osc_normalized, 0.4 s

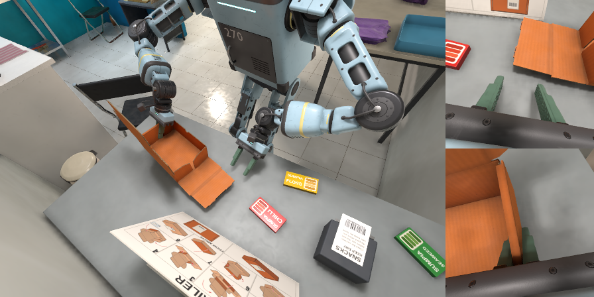R 543 -119 57, 50 -1 -86, 0 -100 1, 9. L 429 258 45, 76 0 -65, 0 -100 -1, 54. Base. Camera 701 539 700, -36 -48 -80, -70 70 -11

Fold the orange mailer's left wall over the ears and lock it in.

[0.002, -0.002, 0.003, 0.000, 0.000, 0.000, 1.00, 0.005, 0.002, -0.021, -0.007, 0.006, -0.003, 0.02, 0.000, 0.000, 0.000]
